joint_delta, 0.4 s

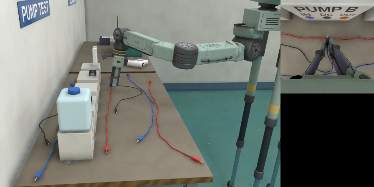R joints -37 89 83 83 100 91 -53, 852 -39 56, 17 3 -99, 13 -99 -1, 9. Torso joints 568. Base. Camera 700 1271 512, 1 -93 -36, -100 -2 2

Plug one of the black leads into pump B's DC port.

R499500500500500500501491 B500500500
